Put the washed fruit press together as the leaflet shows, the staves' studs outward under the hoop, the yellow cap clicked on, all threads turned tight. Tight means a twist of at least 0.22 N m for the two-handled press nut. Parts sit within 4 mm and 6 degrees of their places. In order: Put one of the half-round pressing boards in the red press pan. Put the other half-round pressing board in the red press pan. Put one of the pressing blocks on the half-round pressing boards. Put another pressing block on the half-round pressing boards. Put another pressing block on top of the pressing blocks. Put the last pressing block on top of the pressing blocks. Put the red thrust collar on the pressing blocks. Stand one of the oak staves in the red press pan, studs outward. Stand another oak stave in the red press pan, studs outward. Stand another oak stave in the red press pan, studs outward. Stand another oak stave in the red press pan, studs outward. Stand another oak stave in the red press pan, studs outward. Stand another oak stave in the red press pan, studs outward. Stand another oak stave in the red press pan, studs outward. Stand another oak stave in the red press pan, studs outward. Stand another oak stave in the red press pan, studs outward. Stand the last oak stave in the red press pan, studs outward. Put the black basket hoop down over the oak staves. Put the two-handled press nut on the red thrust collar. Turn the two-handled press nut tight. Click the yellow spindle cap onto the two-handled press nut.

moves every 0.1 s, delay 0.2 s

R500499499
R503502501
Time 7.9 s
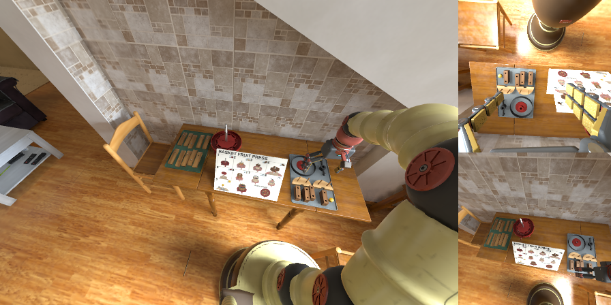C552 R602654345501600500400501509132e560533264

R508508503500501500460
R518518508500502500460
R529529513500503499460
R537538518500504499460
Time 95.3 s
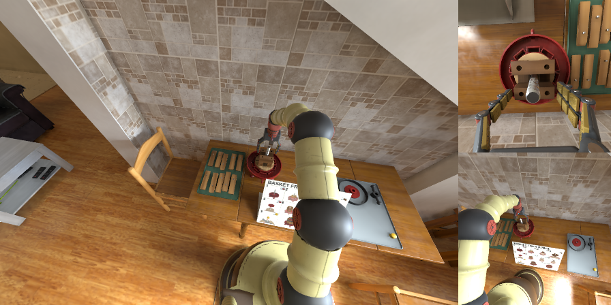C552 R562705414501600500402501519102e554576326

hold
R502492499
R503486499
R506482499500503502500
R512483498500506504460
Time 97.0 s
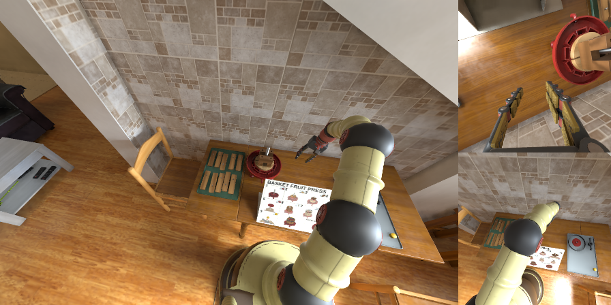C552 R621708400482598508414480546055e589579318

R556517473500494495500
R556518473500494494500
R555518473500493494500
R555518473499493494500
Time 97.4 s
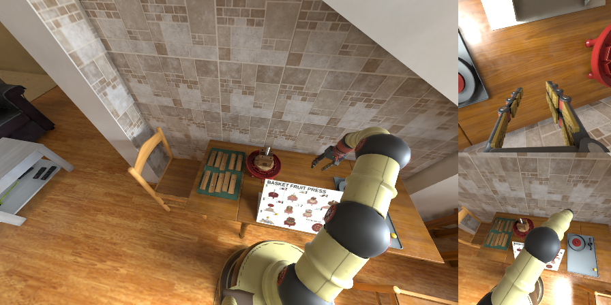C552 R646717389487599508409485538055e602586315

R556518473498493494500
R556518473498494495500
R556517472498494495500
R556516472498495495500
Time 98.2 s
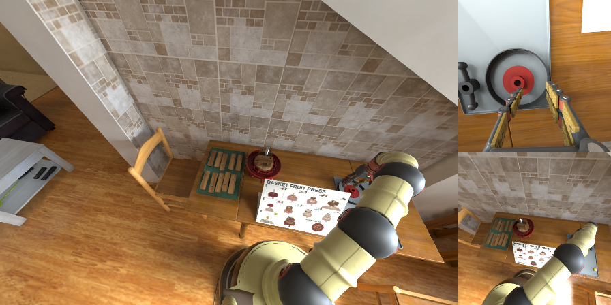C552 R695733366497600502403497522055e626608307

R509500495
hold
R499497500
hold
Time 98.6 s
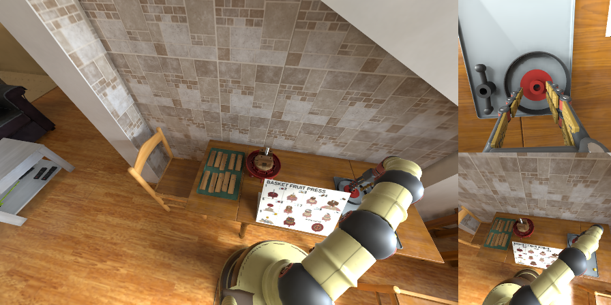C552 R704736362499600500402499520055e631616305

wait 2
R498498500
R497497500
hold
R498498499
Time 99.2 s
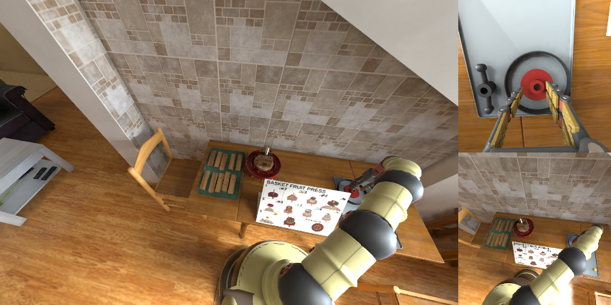C552 R704736362499600500402499520055e631616305

hold
R498498499
R498498499
R497501499
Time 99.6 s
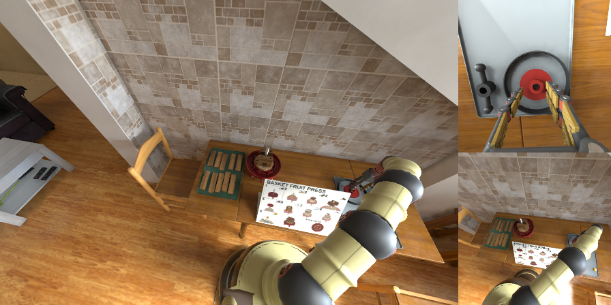C552 R704736362499600500402499520055e630616305

R496506498
R496511498
R496513499
R497510499
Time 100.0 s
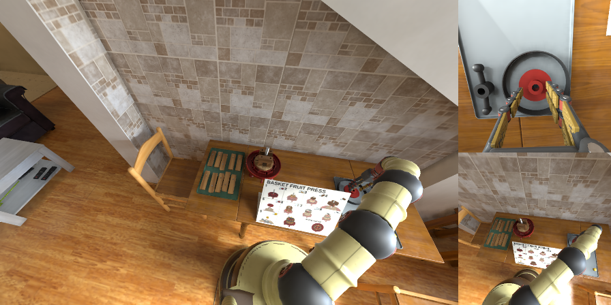C552 R703738362499600500402499520055e630616305

R498505499500500499500
hold
hold
hold
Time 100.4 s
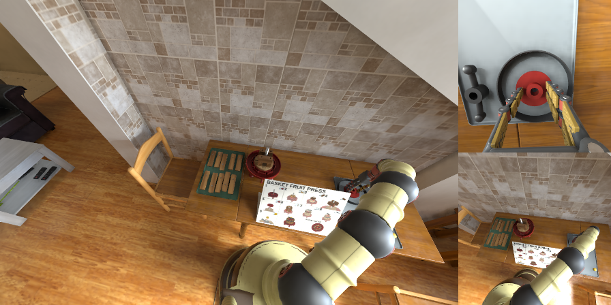C552 R702743362500600500402500520055e630619306

R499498499500500500476
hold
hold
hold
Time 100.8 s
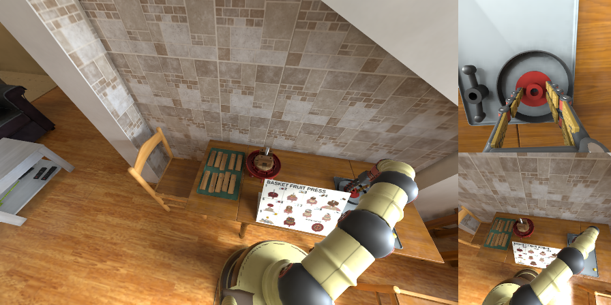C552 R702743362500600500402500520055e631619306

hold
hold
hold
hold
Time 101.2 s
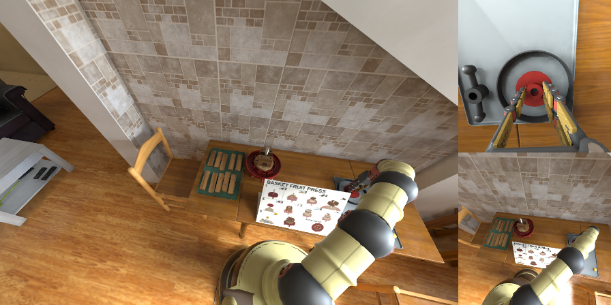C552 R702743362500600500402500520036e630619306

hold
R498498499500500500492
hold
hold
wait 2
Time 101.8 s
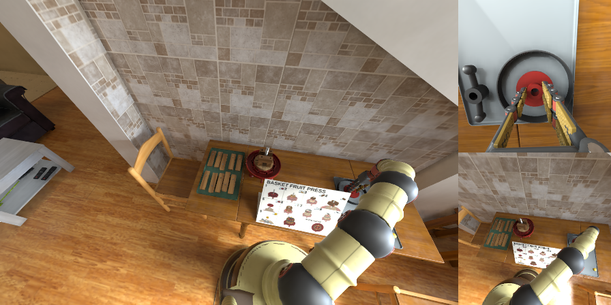C552 R702743362500600500402500520036e630619306

hold
R499492499
R498485499
R495475501501499500500
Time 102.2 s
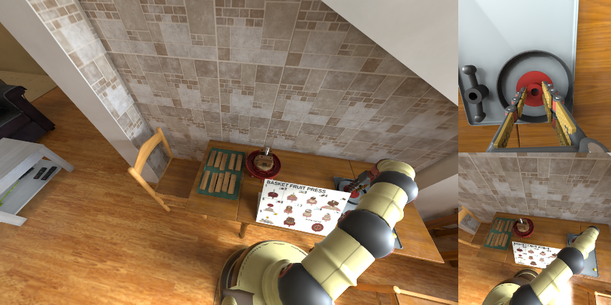C552 R702743362500600500402500520036e630619306

R489469503
R475466507501497500500
R462466511501495500500
R452466515501493500500
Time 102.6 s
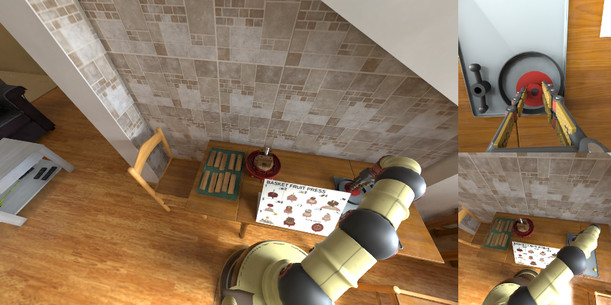C552 R698734363500600501402500519036e628612305

R446466517501492501500
R443466518501492501500
R442467518502491501500
R442467517502491502500
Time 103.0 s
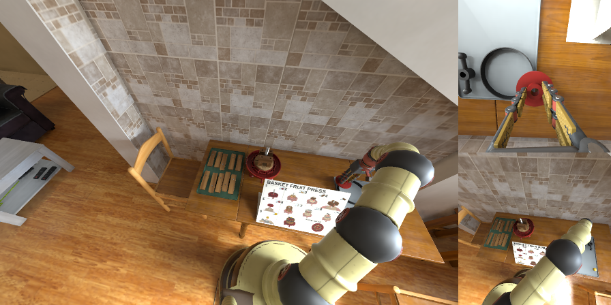C552 R678720370500600503400500508036e617593306

R442467517501490502500
R441468518501490501500
R441468518501490501500
R441468518501489501500
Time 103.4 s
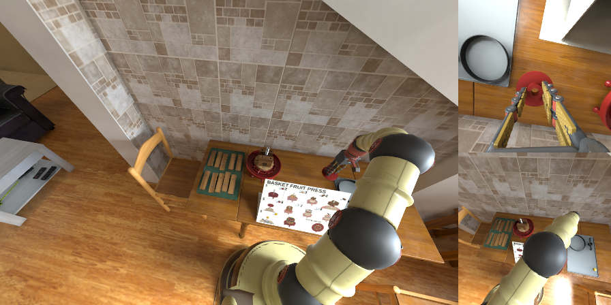C552 R653708378499600505400499494036e602578307

R441468518500488501500
R441469518500488501500
R441470518501487501500
R440471518501487501500
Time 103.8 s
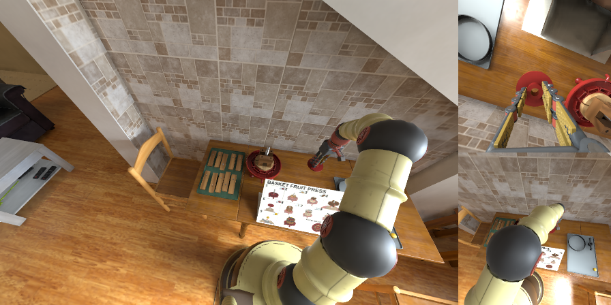C552 R628695386498600506403499477036e587566306

R440471518500486501500
R439473519499485500500
R438476519499485500500
R437480519499484500500
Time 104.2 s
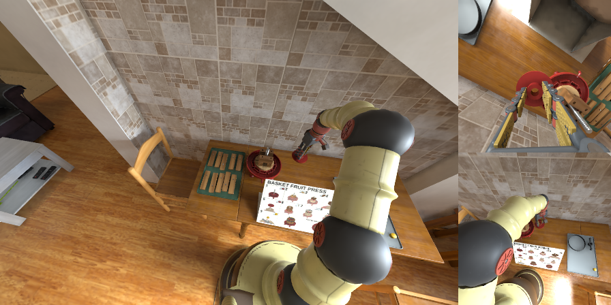C552 R602684393497600505409499458036e574559306

R438483519499483499500
R440489518499483498500
R445494516499483498500
R459498512499487498500
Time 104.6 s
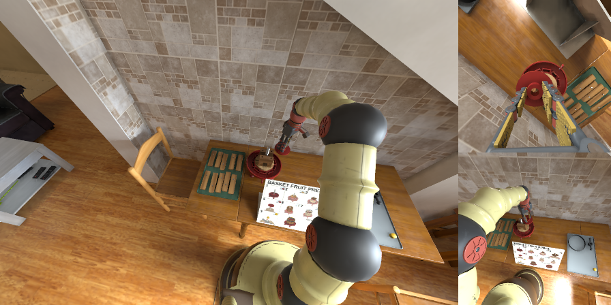C552 R575677402498600502422500437036e562557308

R475498507500492499500
R489498502
R499497499500499501500
hold
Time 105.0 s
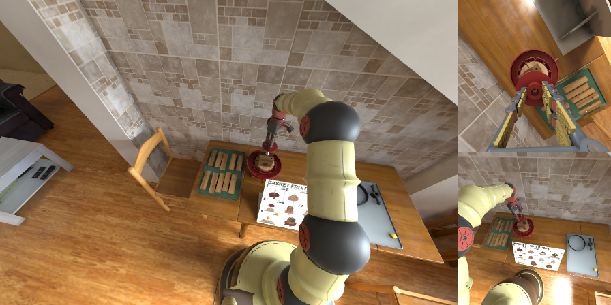C552 R560677406501600501434501425036e553559311

hold
hold
hold
hold
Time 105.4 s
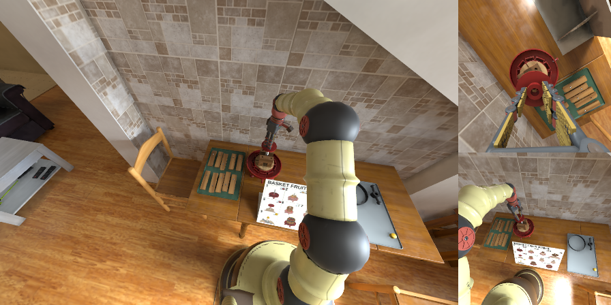C552 R559677406500600500434501425036e553559312

R502497498
hold
hold
hold
R501497499
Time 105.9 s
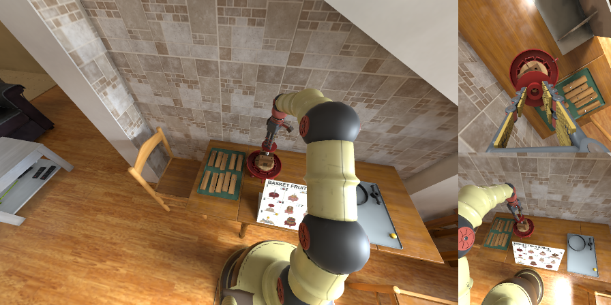C552 R560677406500600501434501425036e553559312

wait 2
R502498499
R503499500
R503500500
R503499500
R502499500
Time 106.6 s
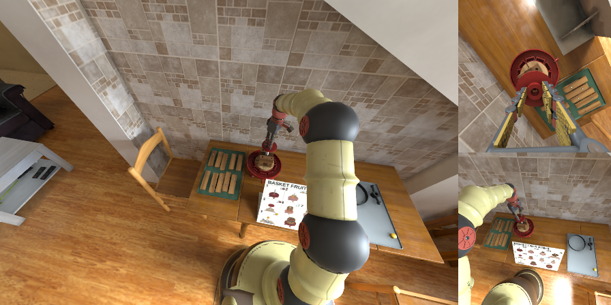C552 R560678407500600500434501425036e553559312

R501500499
R501503498
R501505498
R501504499
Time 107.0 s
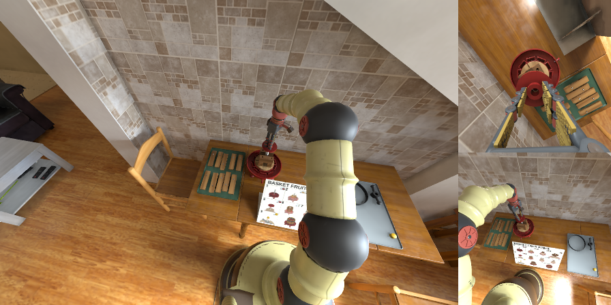C552 R560679407500600501434501425036e553560313

R501501499
hold
R501498498
hold
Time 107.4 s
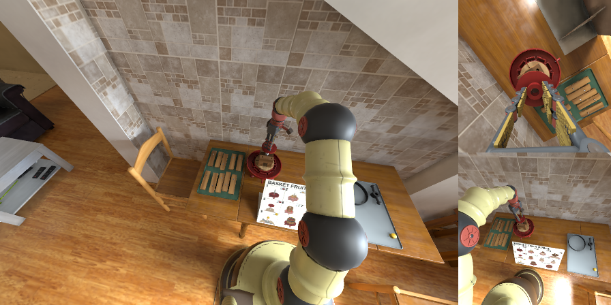C552 R561682407500600500434501425036e553561314

R501497499
hold
hold
R501503499
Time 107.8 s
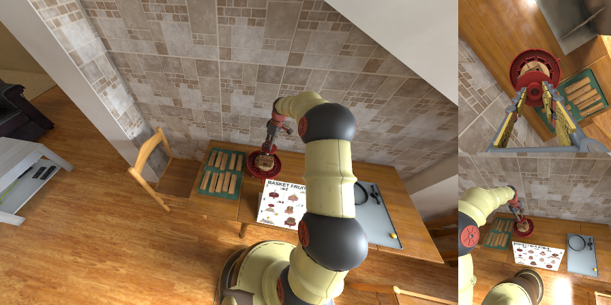C552 R561682407500600500434501425036e553561314

R501511499
R501520499
R501523499501500500500
R501523499
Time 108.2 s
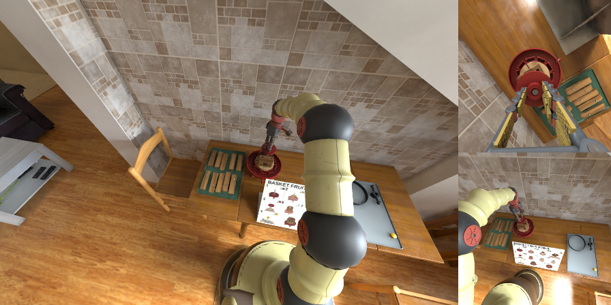C552 R561686407500600500434500425036e554563315

R501519499
R501512499
R501506499500500500520
R501501499
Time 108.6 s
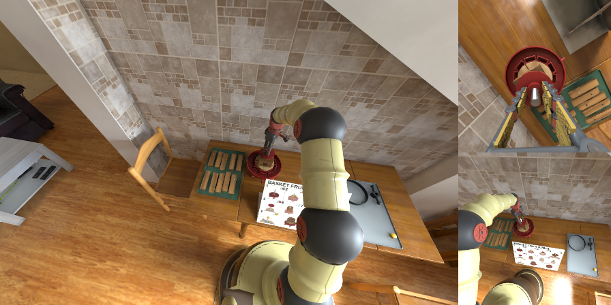C552 R561696407500600501434501425036e554567319

hold
hold
hold
hold
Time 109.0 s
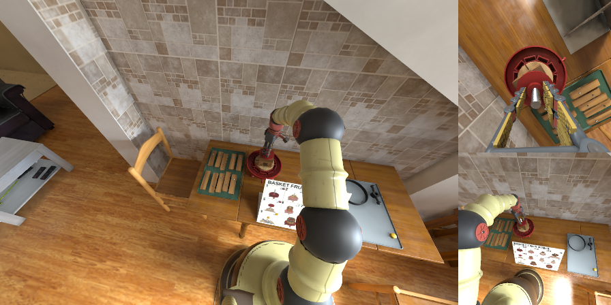C552 R561697407500600501434501425043e554568320

hold
hold
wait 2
R501492499
R501483499
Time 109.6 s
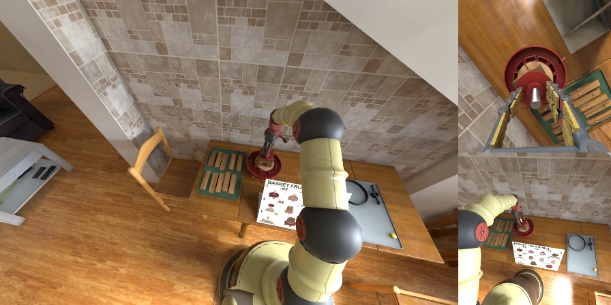C552 R561698407500600501434501425056e554568320

R501470499500499500500
R500462498500497500486
R497465500499491501500
R493477502497483502500
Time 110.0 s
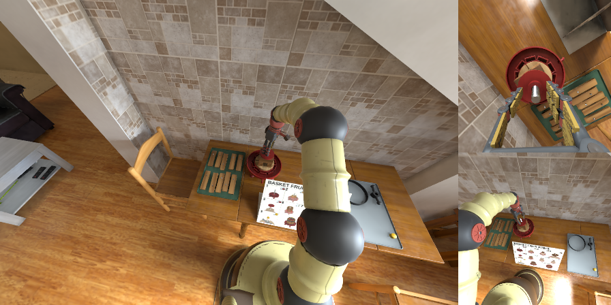C552 R561691407501600501434501425056e554565317

R484494507497473503500
R474509511497464504500
R464521514498460505500
R459527516499459506500
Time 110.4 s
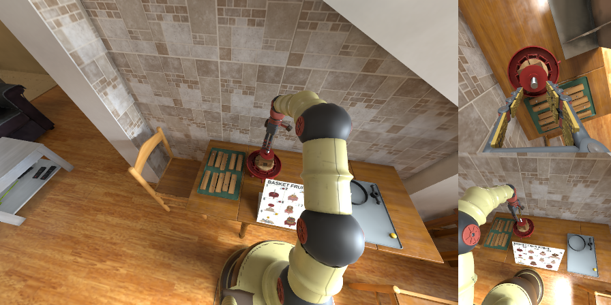C552 R557681409498600498456497410053e552563317

R458533516501460506500
R460536517502460506500
R464540516502460506500
R468543516502460506500
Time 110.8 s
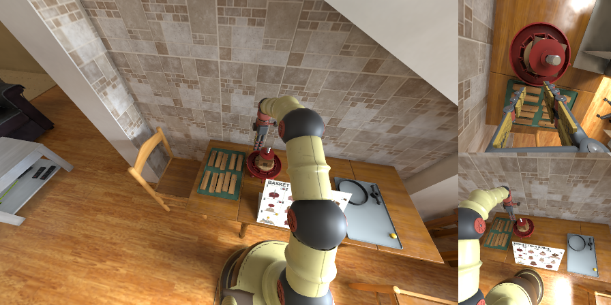C552 R540694416494600492515493401042e546575327

R474547514502459505500
R480549512502459504500
R487549509502461503500
R492546506502463502500
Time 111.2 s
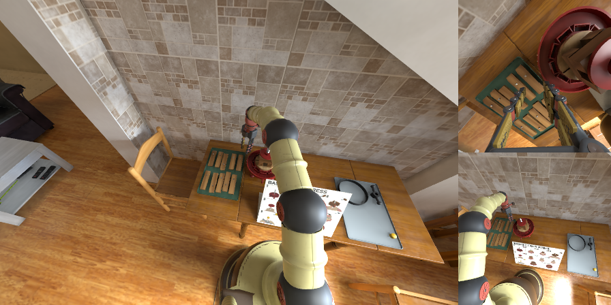C552 R525713423492599489570497429042e539594338

R497535503501472501500
R500521501501483500500
R501508500502492500500
hold
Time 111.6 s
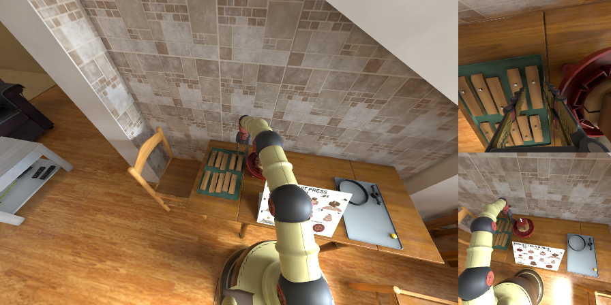C552 R521733426497599485597499474042e535612344

hold
hold
hold
hold
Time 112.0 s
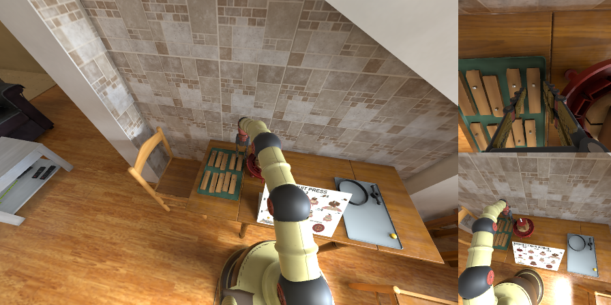C552 R521735427498599487598500481042e535614344

hold
hold
hold
R500500498
R500503498
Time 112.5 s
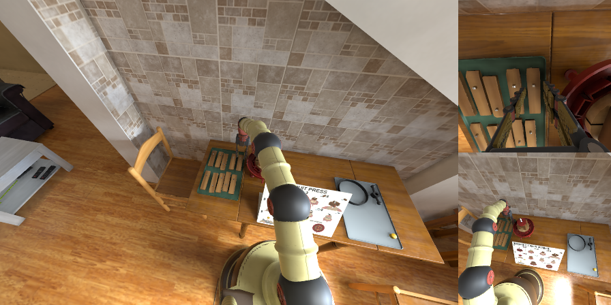C552 R521735427498599487598500481042e535614344

R499507498
R498510498
R498513498500500501500
R499513498
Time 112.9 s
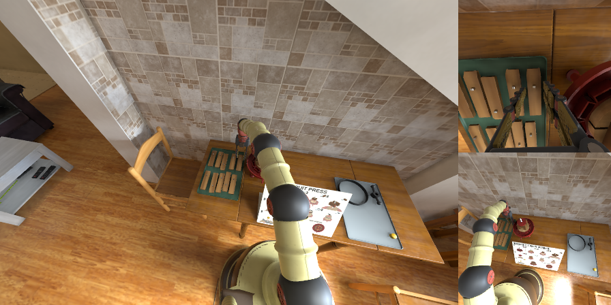C552 R520738427498599487598500481042e534615345

R501509498
R501504498500500500500
R501501498
hold
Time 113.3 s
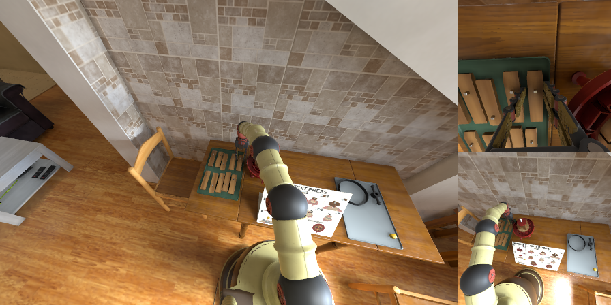C552 R520743426497599486598500481042e534620345

hold
R501498498
R501498498500500500486
hold
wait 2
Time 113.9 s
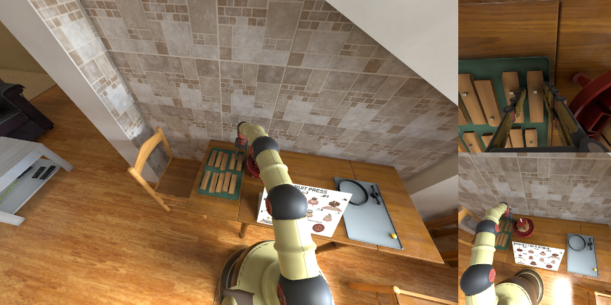C552 R520744426497599486598500481042e534621345

hold
hold
hold
R501498499500500500490
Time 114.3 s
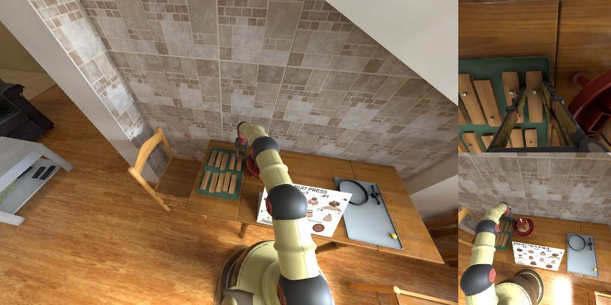C552 R520744426497599486598500481035e534621346

hold
hold
hold
hold
hold
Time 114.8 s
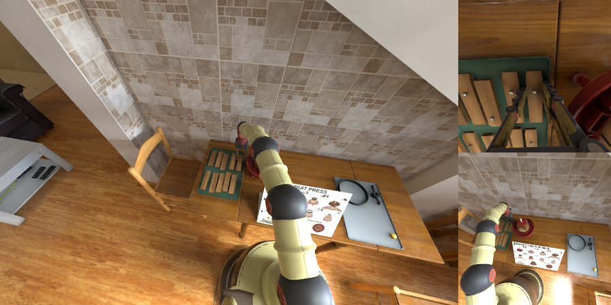C552 R520744426498599486598500481035e534621346

hold
R500492498500501500500
R500484498499503501500
R500470498496511502500
R502461497492520503500
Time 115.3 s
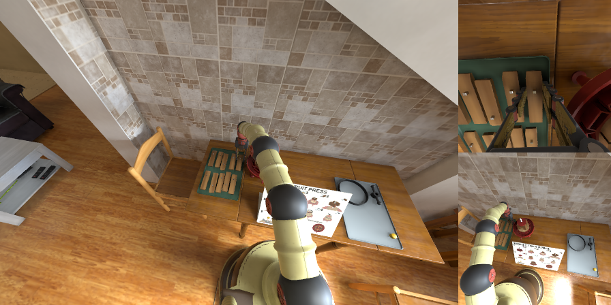C552 R520742426497599486598500480035e534620345

R504454496487530504500
R506451493483538505500
R509450491481541505500
R512450490480541505500
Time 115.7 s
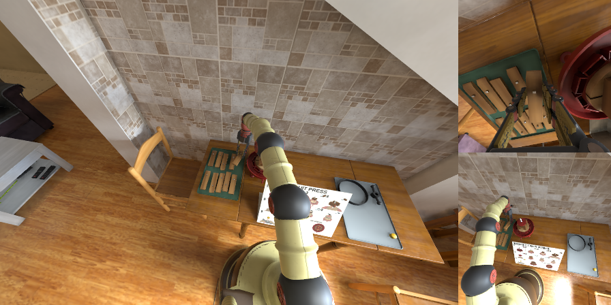C552 R521726425486596475585499447035e538615346

R516451488479540504500
R520452486478540503500
R523453485476539503500
R526455485475538503500
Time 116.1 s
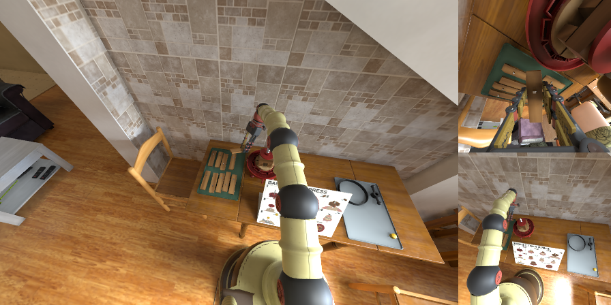C552 R526706421462586465540481410035e549610346

R529458485474538503500
R531461485473537503500
R534465485472536503500
R535469484471535503500
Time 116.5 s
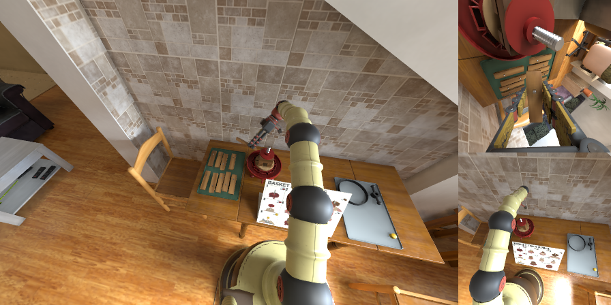C552 R537688415438571466488449415035e562600342

R536474484470535504500
R537479485470534505500
R537484486469532506500
R536489486468531507500
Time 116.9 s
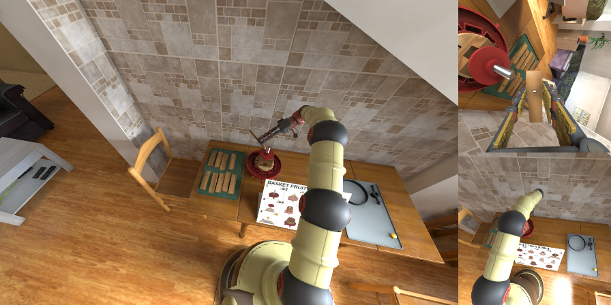C552 R551676409419554478456419461035e577591335

R535496487468530508500
R534501487468529509500
R532507487467528510500
R530512488466527511500
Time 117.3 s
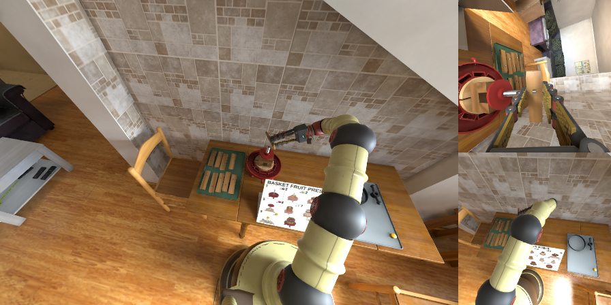C552 R567673404408538498462411524035e590588328

R527518488466526513500
R524524487466525515500
R521528486467524516500
R517531486468523517500
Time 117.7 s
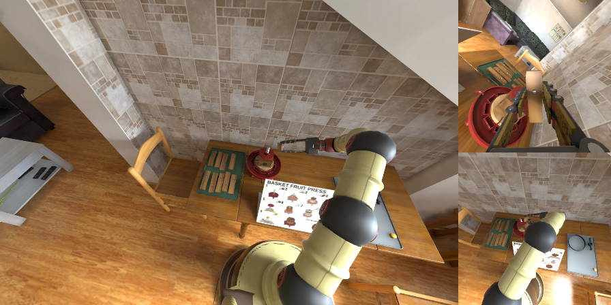C552 R580680399405525520498434575035e601590322

R511531487470520517500
R506529489474517515500
R501523492481512511500
R495516496488508508500
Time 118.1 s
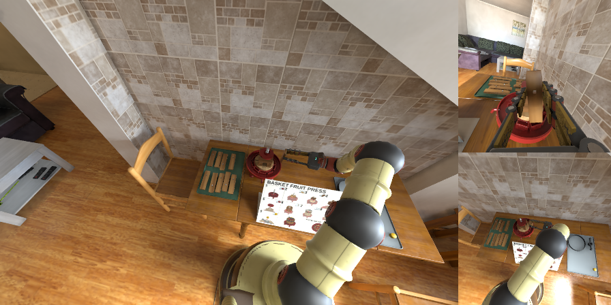C552 R587694394410516541537479590035e610597318

R488510503493505504500
R483506507497502502500
R484502507
R489501504
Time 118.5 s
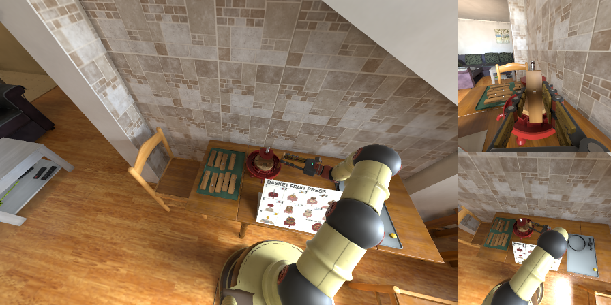C552 R584702394414514548549499587035e611601319

R495499501
hold
hold
hold
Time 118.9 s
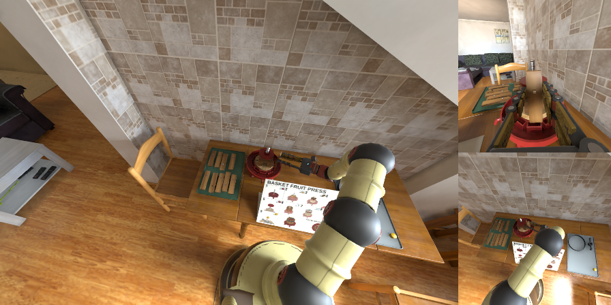C552 R581703396413513548549499587035e609602320

hold
R497498500
hold
hold
hold
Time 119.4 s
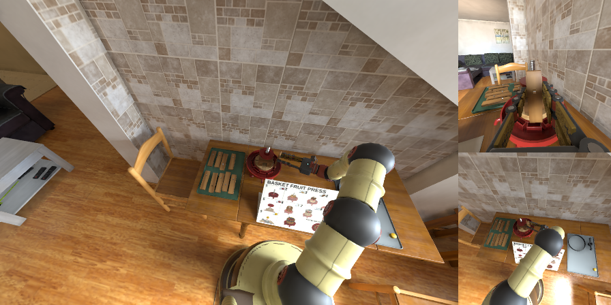C552 R580702396413514548548499587035e609602321

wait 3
R498500498499500500500
R497502497
R496503497499500499500
R496502497
